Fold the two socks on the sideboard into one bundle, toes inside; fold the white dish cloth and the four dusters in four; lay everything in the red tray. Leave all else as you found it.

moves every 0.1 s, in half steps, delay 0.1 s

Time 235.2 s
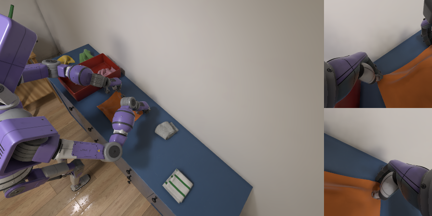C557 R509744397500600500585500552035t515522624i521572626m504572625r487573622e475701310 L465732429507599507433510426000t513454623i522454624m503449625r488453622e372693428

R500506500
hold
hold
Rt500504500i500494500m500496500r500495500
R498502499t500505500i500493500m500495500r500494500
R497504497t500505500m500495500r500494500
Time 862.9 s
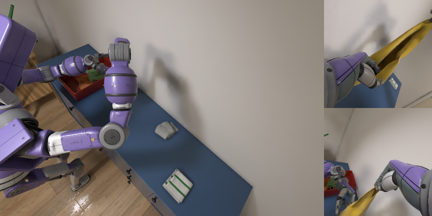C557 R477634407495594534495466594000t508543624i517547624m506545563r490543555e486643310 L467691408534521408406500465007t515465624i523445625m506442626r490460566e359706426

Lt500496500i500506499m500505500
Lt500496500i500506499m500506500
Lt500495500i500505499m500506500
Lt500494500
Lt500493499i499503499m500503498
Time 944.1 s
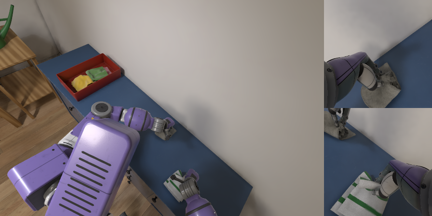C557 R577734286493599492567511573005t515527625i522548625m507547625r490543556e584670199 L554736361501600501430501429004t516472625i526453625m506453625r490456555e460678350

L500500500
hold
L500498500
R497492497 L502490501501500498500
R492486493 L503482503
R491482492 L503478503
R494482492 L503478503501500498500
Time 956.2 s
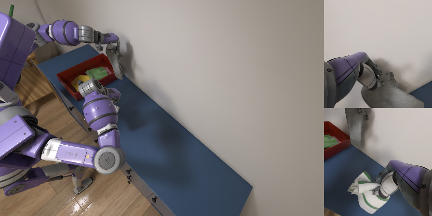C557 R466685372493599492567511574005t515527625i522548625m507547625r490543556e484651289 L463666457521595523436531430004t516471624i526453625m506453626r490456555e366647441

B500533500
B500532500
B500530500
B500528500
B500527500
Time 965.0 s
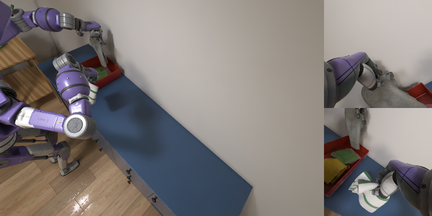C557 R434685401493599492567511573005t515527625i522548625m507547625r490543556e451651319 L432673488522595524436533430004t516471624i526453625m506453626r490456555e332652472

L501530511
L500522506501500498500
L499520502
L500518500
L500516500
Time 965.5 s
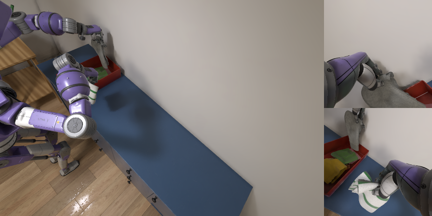C557 R434685401493599492567511573005t515527625i522548625m507547625r490543556e451651318 L432681491523594525436534431004t516471624i526453625m506453626r490456555e331656473

L501516498
L500518497e493502502
L498518499
L497516500
L495514496499500502500
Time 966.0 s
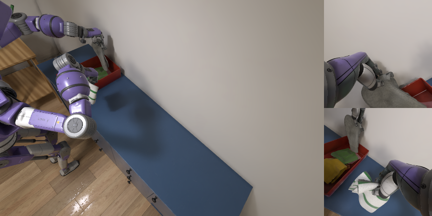C557 R434685401493599492567511573005t515527625i522548625m507547625r490543556e451651319 L432685490523594525436534431004t516471624i526453625m506453626r490456555e330657473

L491510492497500503500
L489506491497500503500
L491506489497500503500
L491506489496500502500
L491508489496500502500
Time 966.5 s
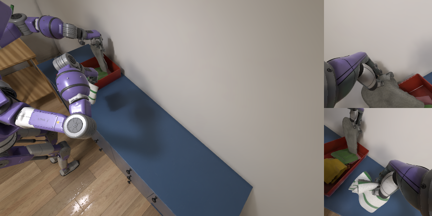C557 R434685401493599492567511573005t515527625i522548625m507547625r490543556e451651319 L430688488521595523436531430004t516471624i526453625m506453626r490456555e329658473

L489508488496500505500
L488508490496500505500
L488510490496500505500
L488516487496500505500
L486518485495500503500
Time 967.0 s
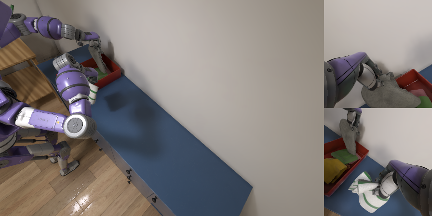C557 R434685401493599492567511573005t515527625i522548625m507547625r490543556e451651319 L426691485517597519434526429004t516472624i526453625m506453626r490456555e328660474

L486518485493500505500
L486516485495500506500
L486514485496500505500
L486516485496500505500
L486518485495500506500
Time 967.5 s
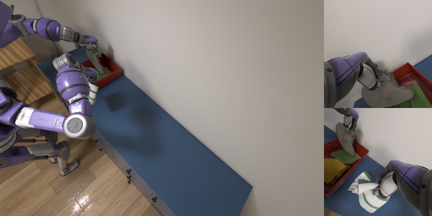C557 R434685401493599492567511573005t515527625i522548625m507547625r490543556e451651319 L423695481514598515434521428004t516472624i526453625m506453626r490456555e326661474

L488518487493500505500e493498502
L489518488495500503500
L489516488496500505500
L489518488495500506500
L491518489496500505500
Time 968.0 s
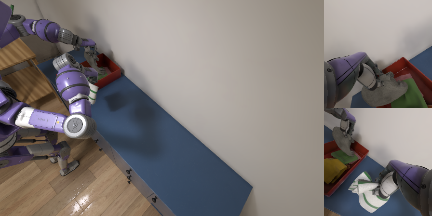C557 R434685401493599492567511573005t515527625i522548625m507547625r490543556e451651319 L419700477509599510433514427004t516472624i526453625m506453625r490456555e325662475

L491516489496500505500
L489516488496500505500
L489516488495500503500
L491518489495500503500
L491518489496500505500
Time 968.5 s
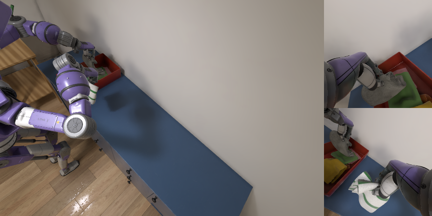C557 R434685401493599492567511573005t515527625i522548625m507547625r490543556e451651319 L416704474506600507432509427004t516472624i526453625m506453625r490456555e324664475

L489518488495500506500
L491516489
L494510495497500503500
L497502497499500502500
hold
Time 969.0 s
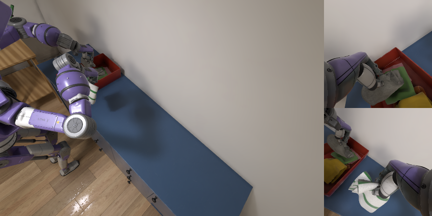C557 R434685401493599492567511573005t515527625i522548625m507547625r490543556e451651319 L414709471502600503432504427004t516472624i526453625m506453625r490456555e323665475

hold
hold
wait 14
L498506499499500502500
L498510496496502505500
L497512495495502503500
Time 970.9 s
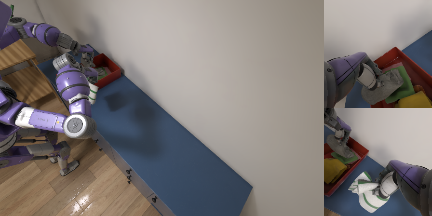C557 R434685401493599492567511573005t515527625i522548625m507547625r490543556e451651319 L413710471501600501432501427004t516472624i526453625m506453625r490456555e324666475

L497510495495502503500
L497512495496502505500
L498512496496502505500
L503512500496500505500
L507512504496500505500
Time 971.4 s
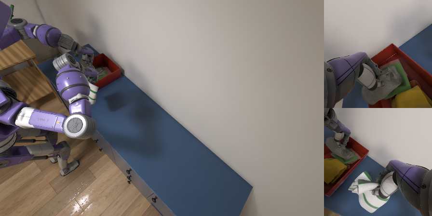C557 R434685401493599492567511573005t515527625i522548625m507547625r490543556e451651319 L413713469497600498431496428004t516472624i526453625m506453625r490456555e324667475

L509512505497502503500
L509512505497502503500
L506512505497502503500
L508514507496502502500
L510514506496502502500
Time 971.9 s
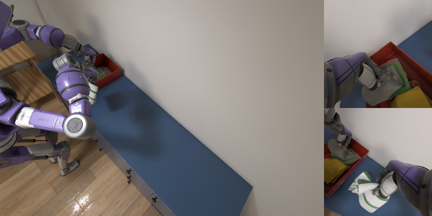C557 R434685401493599492567511573005t515527625i522548625m507547625r490543556e451651319 L415716471494600495430492429004t516472624i526453625m506453625r490456555e326668474

L510512506497502503500e511496496
L512510508497502503500
L512510508499502502500
L512514508497502503500
L512512508497502503500
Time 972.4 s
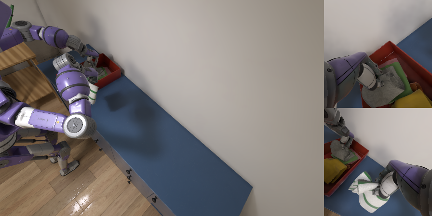C557 R434685401493599492567511573005t515527625i522548625m507547625r490543556e451651318 L418720473491599492429488431004t516472624i526453625m506453625r490456555e330669472

L512512508499502502500
L510512506499502502500
L510512506499502502500t502468488
L509510505499502502500
L509510505
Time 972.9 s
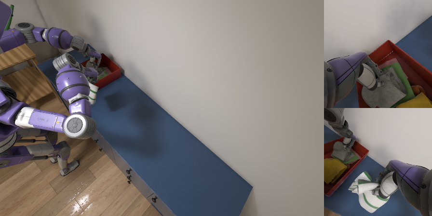C557 R434685401493599492567511573005t515527625i522548625m507547625r490543556e451651318 L421723474489599490428485433004t516472625i526453625m506453625r490456555e333670471

L509510505
L508512507
L506512505499502502500
L506510505
L509510505
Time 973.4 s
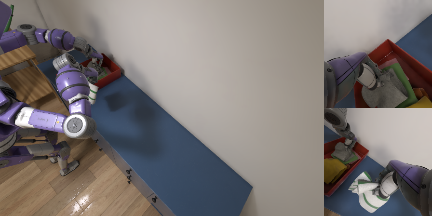C557 R434685401493599492567511573005t515527625i522548625m507547625r490543556e451651318 L423725476488599490427484433003t516472625i526453624m506453625r490456555e334671470

L507512504
L506512502501500498500
L503512503
L503510503501500498500
hold
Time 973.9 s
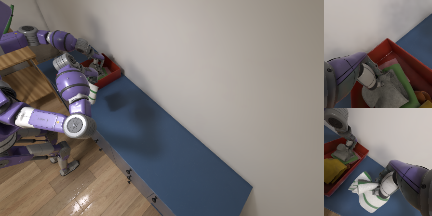C557 R434685401493599492567511573005t515527625i522548625m507547625r490543556e451651318 L424729477489599490427485433003t515472625i526453624m506453625r490456555e336673469

hold
hold
hold
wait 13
L500500500501500498500
Lt503474491i495507497m499509494r500501501
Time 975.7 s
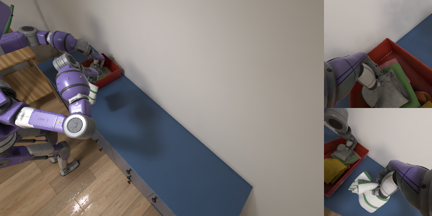C557 R434685401493599492567511573005t515527625i522548625m507547625r490543556e451651318 L425729477489599490427486433003t515471625i526453625m506453626r490456555e336673469

L498502499501500498500t501490497i499494501m500492499r500502505
Lt500506500i500477502m500481500r500503509
L498500499t500511500i500476500m500479500r500501507
L498500499501500498500t500515500i498478498m499478499r500501506
Lt500508500i498490499m500488500
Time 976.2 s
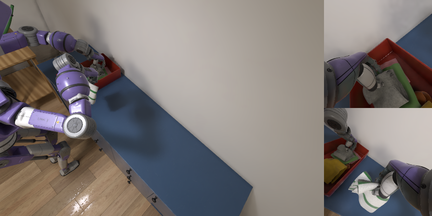C557 R434685401493599492567511573005t515527625i522548625m507547625r490543556e451651318 L424729477491599491427487433029t515476624i525431626m506433625r490459564e335673469

Lt500502500i499497500m500496500
L498500499501500498500
hold
L498500499
L498500499501500498500
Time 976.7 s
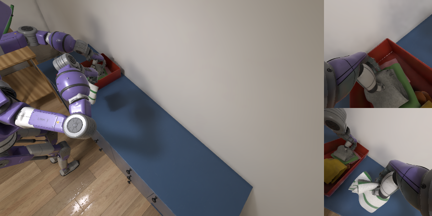C557 R434685401493599492567511573005t515527625i522548625m507547625r490543556e451651318 L424729476492599492427489433040t515481624i524425625m506425625r490460566e334674470

hold
hold
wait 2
L500494500
L500488500501500498500
L500486500503500497500
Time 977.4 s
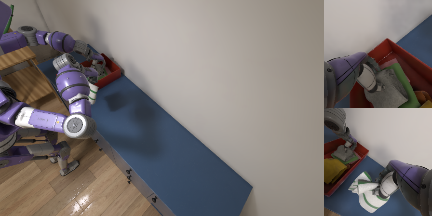C557 R434685401493599492567511573005t515527625i522548625m507547625r490543556e451651318 L424728476493599493426490433040t515481624i524425625m506425625r490460566e334673470

L500486500
L500486500501500498500
L500486500503500497500
L497478500e495484506
L496468499503498497500
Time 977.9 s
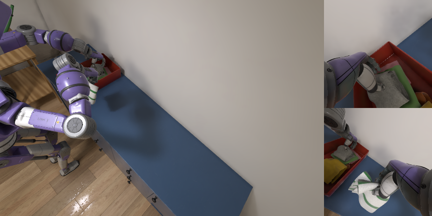C557 R434685401493599492567511573005t515527625i522548625m507547625r490543556e451651318 L424724476495600495426493433040t515481624i524425625m506425625r490460566e332671471

L494464500503496497500
L493464502503496497500
L494466500503496497500
L494468500504496498500
L494466500504498498500
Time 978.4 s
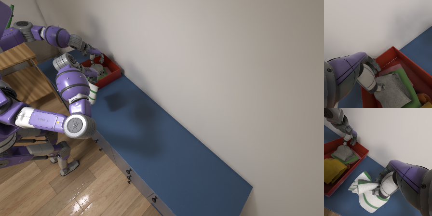C557 R434685401493599492567511573005t515527625i522548625m507547625r490543556e451651319 L422715476498600498429497430040t515481624i524425625m506425625r490460566e330667472

L496468502503498497500
L497480500
L499494502501498498500
L500500500
hold
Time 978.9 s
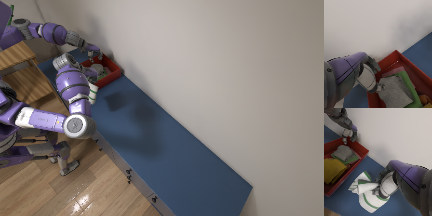C557 R434685401493599492567511573005t515527625i522548625m507547625r490543556e451651319 L422710477500600500430500429040t515481624i524425625m506425625r490460566e329666473

hold
hold
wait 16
R492500509 L484494510500508500500
R481500518 L469486521500514500500
R478500523 L462484525500516500500e453486515
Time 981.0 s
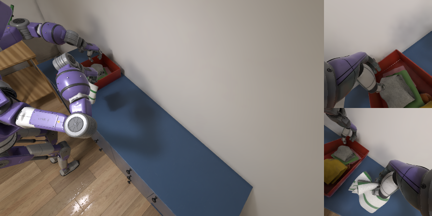C557 R433685402493599492567511573005t515527625i522548625m507547625r490543556e452651321 L419708479500600500426500433040t515481624i524425625m506425625r490460566e325665474

R478500523499500502500 L462484525500516500500
R480498520 L463484524500516500500
R480498520 L463482524499518502500
R479500521 L462482525497518500500
R479500521 L462484525498516499500
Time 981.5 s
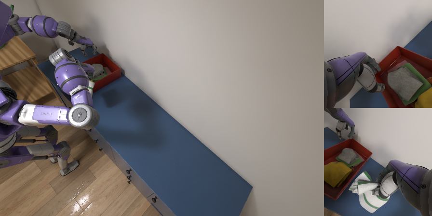C557 R427685408493599492567511573005t515527625i522548625m507547625r490543556e452649330 L408704485500600500416500445040t515481624i524425625m506425625r490460566e313663477

R479500521499502502500 L461486524500516500500
R479500521 L463486521500516500500
R474502527 L459492520500522500500
R468502533e496488547 L457502516500526500500
R464502535 L456504515499526502500
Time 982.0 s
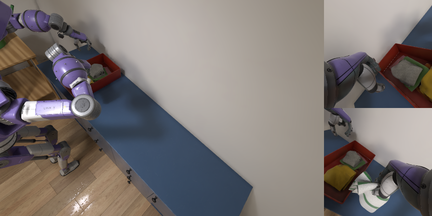C557 R421685414492599491567512573005t515527625i522548625m507547625r490543556e452648339 L398701491500600501408500460040t515481624i524425625m506425625r490460566e303662478

R464502535499500502500 L454504513499526502500
R464504535 L454506513500528500500
R464502535 L454504513500528500500
R463502537 L454504513500528500500
R464502535 L454506513500528500500
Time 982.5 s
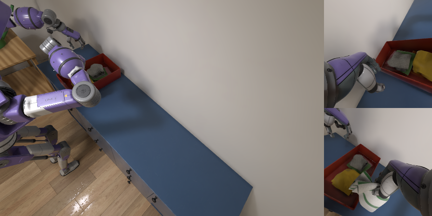C557 R410686425491599490567513573005t515527625i522548625m507547625r490543556e449646357 L385702494500600501401500488040t515481624i524425625m506425625r490460566e289664476

R466502534 L457504513499526502500
R466504534e481492547 L457504513499526502500
R471508530499500502500e483494538 L461506508500526500500e480496496
R475512526 L466506505500526500500
R478516523 L472502505500526500500
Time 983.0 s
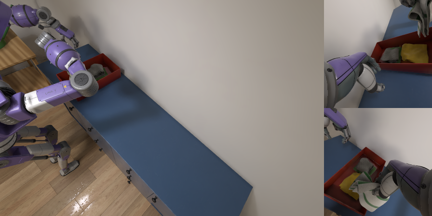C557 R401687434491599490567514572005t515527625i522547625m507547625r490543556e444645369 L374703497501600501401501512040t515481624i524425625m506425625r490460566e283664475

R479520521 L473510503499526502500
R479516521500500503500 L473506503500526500500
R478516523 L472506505500526500500
R478518523 L472506505499524502500
R479516521 L473506503499522502500
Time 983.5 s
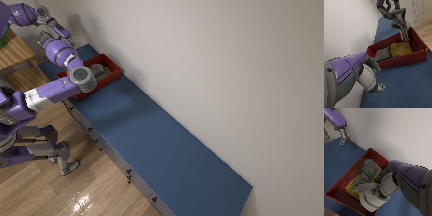C557 R395692440490599489567515573005t515527625i522547625m507547625r490543556e440648376 L366705498500600500407500536040t515481624i524425625m506425625r490460566e282665474

R488510514499500502500 L485504503500514500500
L494500500
hold
hold
hold
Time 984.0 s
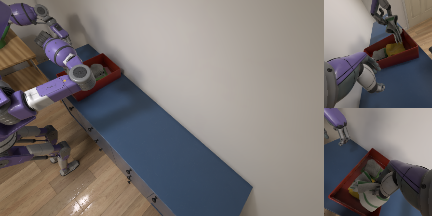C557 R394694441489599489567516572005t515527625i522547625m507547625r490543556e439648378 L364706498500600500409500542040t515481624i524425625m506425625r490460566e281665474

hold
hold
hold
hold
hold
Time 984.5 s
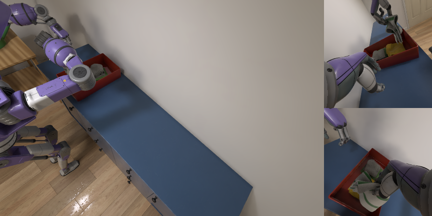C557 R394694441489599489567516572005t515527625i522547625m507547625r490543556e439648378 L364706498500600500409500542040t515481624i524425625m506425625r490460566e281665474

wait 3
R498512499
R498524496
R498528496
R498528496
R500530497e499506502
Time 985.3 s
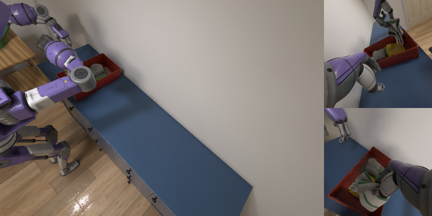C557 R393698441489599489567516572005t515527625i522547625m507547625r490543556e439651378 L364706498500600500409500542040t515481624i524425625m506425625r490460566e281665474

R500528497e500508500
R498528496
R498528496
R498526499
R500520500
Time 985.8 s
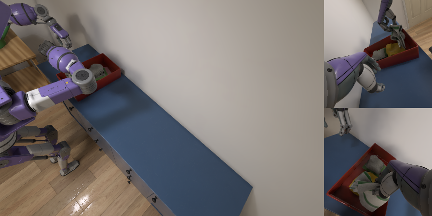C557 R393706440489599489567516572005t515527625i522547625m507547625r490543556e440654378 L364706498500600500409500542040t515481624i524425625m506425625r490460566e281665474

R500518500
R498518499499500502500
R500518500
R500518500
R500518500
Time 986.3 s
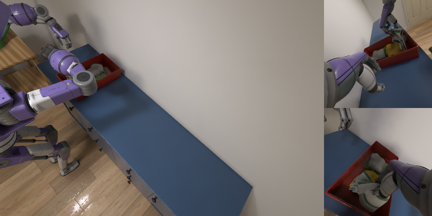C557 R393712440488599488567517572005t515527625i522547625m507547625r490543556e440658378 L364706498500600500409500542040t515481624i524425625m506425625r490460566e281665474

R500516500497500500500
R505512504
R509506508497500503500
R512504510
R512504513497500503500
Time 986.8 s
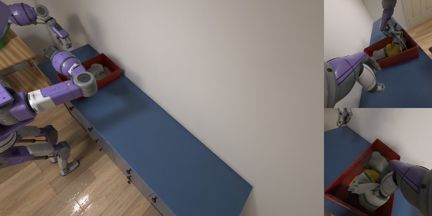C557 R394715441487598486567519572005t515527625i522547625m507547625r490543556e440660378 L364706498500600500409500542040t515481624i524425625m506425625r490460566e281665474

R511504512497500503500
R511504512497500503500
R512504510
R511504512497500503500
R509504511e499496502
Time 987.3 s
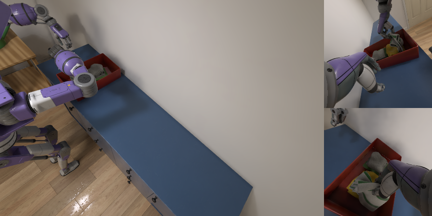C557 R397716444485598484566522572005t515527625i522547625m507547625r490543556e440661378 L364706498500600500409500542040t515481624i524425625m506425625r490460566e281665474

R509506511499500502500
R511506509499500502500
R511508509497500503500
R511508509
R509508511499500502500
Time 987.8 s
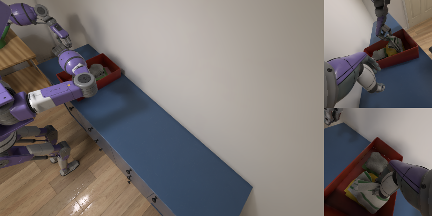C557 R400717447483597482566525571005t515527625i522547625m507547625r490543556e439661378 L364706498500600500409500542040t515481624i524425625m506425625r490460566e281665474

R509506511497500500500
R509506511497500503500
R511506509497500503500
R509506508
R505504507
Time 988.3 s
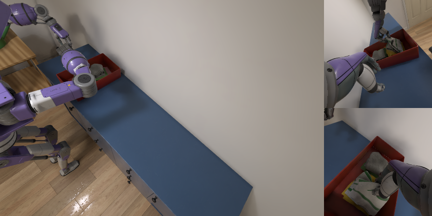C557 R403719449481596480565527571005t515527625i522547625m507547625r490543556e439662379 L364706498500600500409500542040t515481624i524425625m506425625r490460566e281665474

hold
R500500500
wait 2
R503504503499500502500
R508508507497500503500
R509510508497500503500
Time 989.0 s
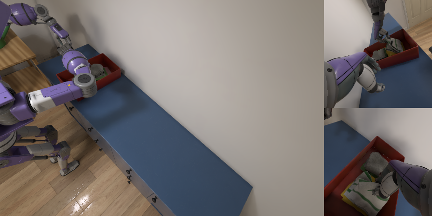C557 R403720450481596480565528571005t515527625i522547625m507547625r490543556e439663379 L364706498500600500409500542040t515481624i524425625m506425625r490460566e281665474

R508510509497500503500
R508510509497500503500
R509510508497500503500
R509510508496500502500
R508512509
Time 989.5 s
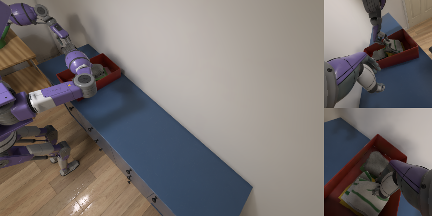C557 R405723452479595477564531570005t515527625i522547625m507546625r490543556e438665380 L364706498500600500409500542040t515481624i524425625m506425625r490460566e281665474

R506512508499500502500
R506512505
R506512505499500502500
R506514505
R506514505499500502500
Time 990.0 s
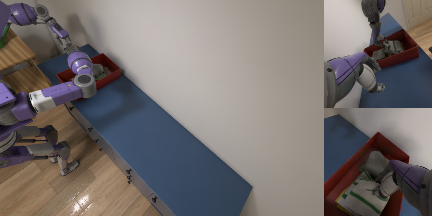C557 R407726454478594476564533569005t515527625i522547625m507546625r490543556e437666381 L364706498500600500409500542040t515481624i524425625m506425625r490460566e281665474

R506512505
R505512504
R503514503
R502514501
R502512501e499500504
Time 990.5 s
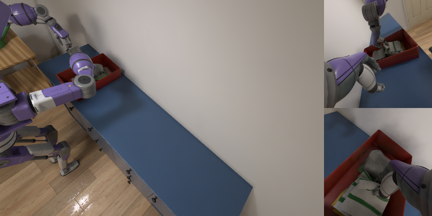C557 R409730455477594475564534569005t515527625i522547625m507546625r490543556e436669382 L364706498500600500409500542040t515481624i524425625m506425625r490460566e281665474

R502508501
hold
hold
R500500500
Ri498489495
R500498500501500498500t502522494i500496498m499497497r500499502
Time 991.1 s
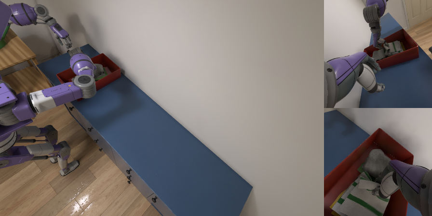C557 R409731456477594475564534569005t515527625i522547625m507546625r490543556e436669382 L364706498500600500409500542040t515481624i524425625m506425625r490460566e281666474

R500496500503500497500t501510498i501510501m500510500r500498506
R500496500503500497500t500501499i500519501m500517500r500499507
R500496500504500495500t499498499i499518500m500518500r500499506
R500496500504500495500t499495500i499515499m498515500r500499505
R500496500505500497500t499497500i499506500m498507500
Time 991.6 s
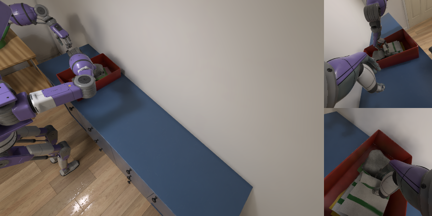C557 R409731456480595478565530570019t516529624i524563625m507563625r490541563e437668382 L364706498500600500409500542040t515481624i524425625m506425625r490460566e281666474

R500496500505500497500i500501500m499501500
R500496500504500495500i500498500m500498500
R500494500504500495500i500498500
R499494502504500495500
R500496500503500497500
